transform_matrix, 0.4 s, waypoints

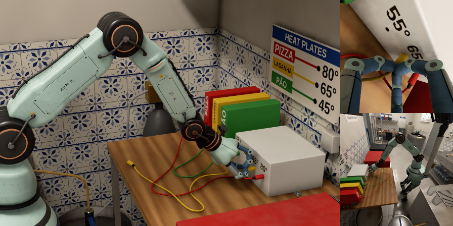R 657 22 56, 73 -2 -69, 31 -88 36, 1, tips 0 -10 132, 3 3 128, -9 6 133. Base. Camera -13 -1258 817, 29 88 -37, 95 -31 0
matrix: 0.612 0.312 0.727 0.657 0.474 -0.880 -0.022 0.022 0.633 0.358 -0.687 0.056; gripper: 0.001; thumb: 0.000 -0.010 0.132; index: 0.003 0.003 0.128; middle: -0.009 0.006 0.133
base: 0.000 0.000 0.000

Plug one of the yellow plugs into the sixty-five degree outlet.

matrix: 0.607 0.308 0.732 0.663 0.473 -0.881 -0.022 0.021 0.638 0.360 -0.680 0.056; gripper: 0.002; thumb: 0.000 0.005 0.121; index: -0.010 -0.005 0.118; middle: 0.010 -0.006 0.115
